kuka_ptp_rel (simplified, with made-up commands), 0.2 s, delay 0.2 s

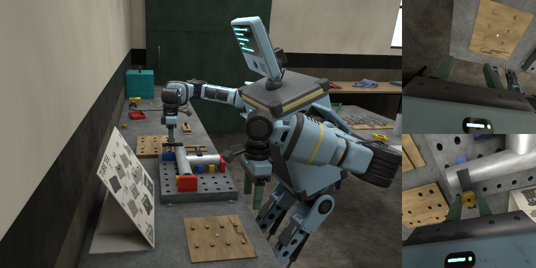R joints 118 43 -88 104 -85 95 -111, 490 -205 147, -1 0 -100, 14 99 0, 33. L joints 150 83 -109 111 -80 105 22, 390 466 215, 0 0 -100, -11 -99 0, 69. Torso joints 433. Base. Camera 742 1140 649, -27 -91 -33, -96 27 4

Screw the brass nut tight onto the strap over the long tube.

R: PTP_REL {A1 0.31, A2 -0.15, A3 -0.51, A4 -0.12, A5 0.15, A6 -0.41, A7 22.37}
R: GRIP(25.4)
L: PTP_REL {A1 -0.06, A2 0.02, A3 -0.06, A4 -0.06, A5 -0.04, A6 -0.07, A7 -0.09}
